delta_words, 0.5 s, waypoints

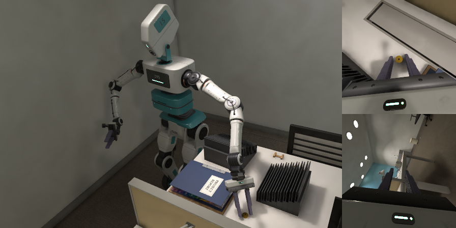R -530 1043 1508, -11 0 -99, -6 100 1, 40. L 236 1123 942, 9 85 -53, -99 0 -17, 42. Base. Camera 1891, -5 50 87, 99 11 0

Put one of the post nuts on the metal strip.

R right 0 L right 0 tipaway 0 close 42 B500500500
